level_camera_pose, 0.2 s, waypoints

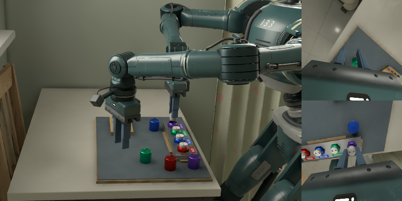R 103 541 1421, 1 100 0, -19 0 98, 23. L -53 506 1097, 0 100 0, -52 0 85, 31. Base. Camera 622, 2 33 94, 100 -5 0
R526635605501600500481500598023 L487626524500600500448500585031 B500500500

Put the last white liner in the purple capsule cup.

R526636605501600500481500598013
